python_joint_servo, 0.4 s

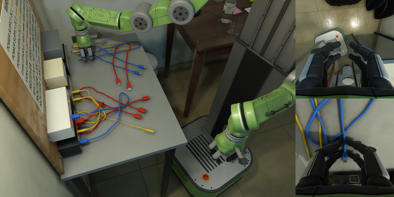R joints 47 34 20 38 144 111 26, 462 -605 15, 0 -1 -100, 32 95 -1, 7, tips 18 -10 147, 18 12 146, -18 14 147, -18 -15 147. L joints 0 -61 62 104 131 133 -70, 278 198 51, 0 0 -100, 94 -35 0, 20, tips 18 18 147, 18 -18 147, -18 -18 147, -18 18 147. Torso joints 699. Base. Camera 708 364 841, -34 -53 -78, -84 54 0
right.servo_j([0.815, 0.593, 0.341, 0.662, 2.508, 1.938, 0.450])
right.gripper.move(0.007)
right.move_thumb(0.018, -0.010, 0.147)
right.move_index(0.018, 0.012, 0.146)
right.move_middle(-0.018, 0.014, 0.147)
right.move_ring(-0.018, -0.015, 0.147)
left.servo_j([0.009, -1.057, 1.075, 1.823, 2.289, 2.325, -1.227])
left.gripper.move(0.020)
left.move_thumb(0.018, 0.018, 0.147)
left.move_index(0.018, -0.018, 0.147)
left.move_middle(-0.018, -0.018, 0.147)
left.move_ring(-0.018, 0.018, 0.147)
torso.move(0.699)
base.move(0.000, 0.000, 0.000)

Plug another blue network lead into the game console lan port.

right.servo_j([0.815, 0.597, 0.335, 0.656, 2.511, 1.934, 0.453])
right.gripper.move(0.001)
right.move_thumb(0.018, -0.002, 0.147)
right.move_index(0.018, 0.006, 0.147)
right.move_middle(-0.018, 0.015, 0.147)
right.move_ring(-0.018, -0.016, 0.146)
left.servo_j([0.008, -1.057, 1.076, 1.822, 2.288, 2.327, -1.227])
left.move_thumb(0.018, 0.017, 0.147)
left.move_middle(-0.018, -0.017, 0.147)
